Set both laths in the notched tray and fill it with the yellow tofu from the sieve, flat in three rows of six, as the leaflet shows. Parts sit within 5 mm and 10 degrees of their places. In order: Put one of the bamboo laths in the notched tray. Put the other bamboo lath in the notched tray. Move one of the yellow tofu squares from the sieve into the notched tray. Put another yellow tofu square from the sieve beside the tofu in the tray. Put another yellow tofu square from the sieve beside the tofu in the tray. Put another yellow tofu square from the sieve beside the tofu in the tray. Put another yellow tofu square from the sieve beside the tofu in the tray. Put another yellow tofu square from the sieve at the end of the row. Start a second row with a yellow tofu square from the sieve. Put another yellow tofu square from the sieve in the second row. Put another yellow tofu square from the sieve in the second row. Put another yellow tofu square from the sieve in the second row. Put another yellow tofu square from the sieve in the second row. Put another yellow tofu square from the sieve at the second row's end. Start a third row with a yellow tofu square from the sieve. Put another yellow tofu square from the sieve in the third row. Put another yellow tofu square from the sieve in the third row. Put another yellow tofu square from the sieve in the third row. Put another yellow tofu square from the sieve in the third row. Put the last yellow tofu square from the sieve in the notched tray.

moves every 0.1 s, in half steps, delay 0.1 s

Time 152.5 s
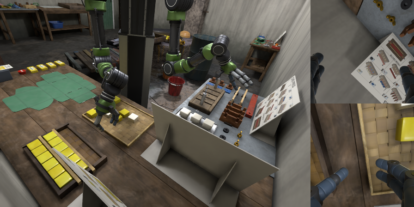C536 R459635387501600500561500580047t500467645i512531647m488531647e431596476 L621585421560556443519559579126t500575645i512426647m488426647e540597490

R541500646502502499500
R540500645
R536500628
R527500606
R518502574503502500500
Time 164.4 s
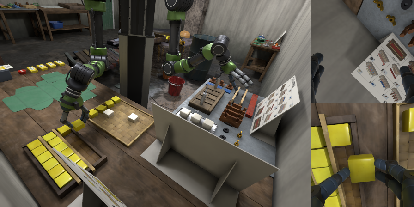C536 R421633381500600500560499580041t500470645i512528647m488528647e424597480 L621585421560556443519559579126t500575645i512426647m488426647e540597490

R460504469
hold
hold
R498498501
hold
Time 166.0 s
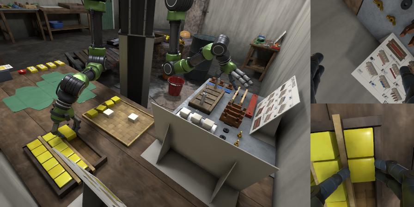C536 R414645376500600500560500580041t500470645i512528647m488528647e423597476 L621585421560556443519559579126t500575645i512426647m488426647e540597490

hold
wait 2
R498500501t500505499i500496499m500495499
Rt500502500i500499500m500498500
Rt500499500i500501500m500501500
Rt500498500i500502500m500502500
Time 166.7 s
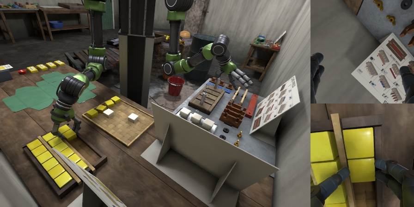C536 R414645376500600500560500580042t500470646i512529647m488529647e423597476 L621585421560556443519559579126t500575645i512426647m488426647e540597490

Rt500497500i500503500m500503500
hold
hold
hold
R500494503
R501474504
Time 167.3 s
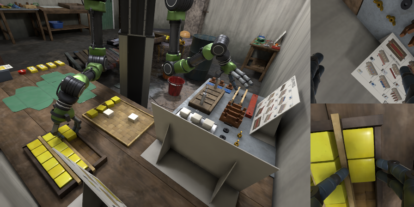C536 R414645376500600500560500580047t500467646i512532647m488532647e423597476 L621585421560556443519559579126t500575645i512426647m488426647e540597490

R505450515500498500500m500501500
R517444551500490500500
R531454592500482500500
R543472627500476500500m500500499
R550486641500472500500
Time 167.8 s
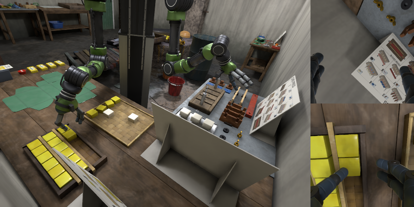C536 R418637385500600500554500584048t500467646i512532647m488532647e423597483 L621585421560556443519559579126t500575645i512426647m488426647e540597490

R553496647502472499500
R553500647502472499500
R550500644502472499500
R548500638502474499500
R541500618500478497500
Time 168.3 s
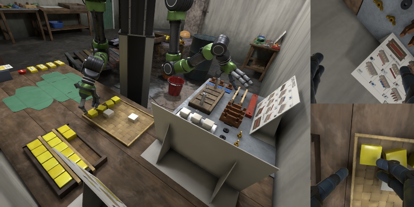C536 R429636416499600500536501593048t500467646i512532647m488532646e419595513 L621585421560556443519559579126t500575645i512426647m488426647e540597490

R531500592500482497500
R518502555
R508502528502494499500
hold
hold
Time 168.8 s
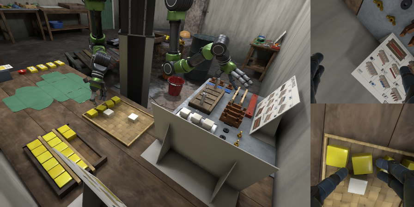C536 R434636431500600500527500596048t500467646i512532647m488532646e409589529 L621585421560556443519559579126t500575645i512426647m488426647e540597490

hold
hold
hold
R501516502
R503534500500502500500
R503544500
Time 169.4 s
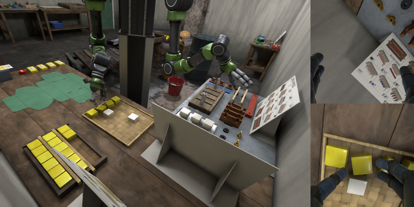C536 R434637431500600500526500596048t500467646i512532647m488532646e409589529 L621585421560556443519559579126t500575645i512426647m488426647e540597490

R503542500
R500532500
R500522500
R498512501
hold
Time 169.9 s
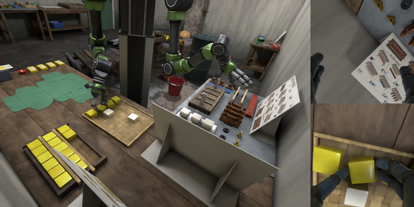C536 R435645431500600500527500596048t500467646i512532647m488532646e409589528 L621585421560556443519559579126t500575645i512426647m488426647e540597490

R498502501
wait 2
Rm500500501
Rt500505500i500495500m500496501
hold
Rt500505500i500495500m500495500
Rt500501500i500499500m500499500
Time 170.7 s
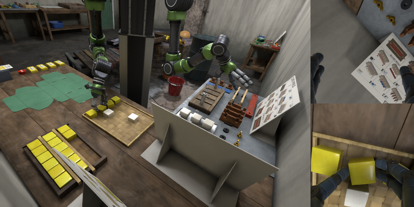C536 R435645431500600500527500596043t500470646i512529647m488530647e409589528 L621585421560556443519559579126t500575645i512426647m488426647e540597490

Rt500505499i500497499m500497499
Rt500508498i500494499m500494499
R498486501
R498464501i500494499
R495442485500502500500
R491432455500508500500m500494498
R485440418500514500500
